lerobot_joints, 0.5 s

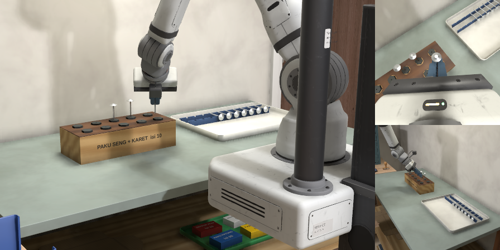R joints -19 27 127 -99 33 142, 584 51 132, 60 -37 -71, -53 -85 -1, 2. Torso joints 574. Base. Camera -813 948 506, 78 -56 -26, -58 -81 0
{"j1.pos": -18.9, "j2.pos": 26.7, "j3.pos": 126.8, "j4.pos": -98.9, "j5.pos": 33.5, "j6.pos": 142.0, "grip.pos": 2, "t1.pos": 574.2, "forward.pos": 0.0, "left.pos": 0.0, "turn_left.pos": 0.0}

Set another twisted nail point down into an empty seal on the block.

{"j1.pos": -24.5, "j2.pos": 28.8, "j3.pos": 123.8, "j4.pos": -91.9, "j5.pos": 36.2, "j6.pos": 139.4, "grip.pos": 0, "t1.pos": 574.3, "forward.pos": 0.2, "left.pos": 0.0, "turn_left.pos": 0.0}
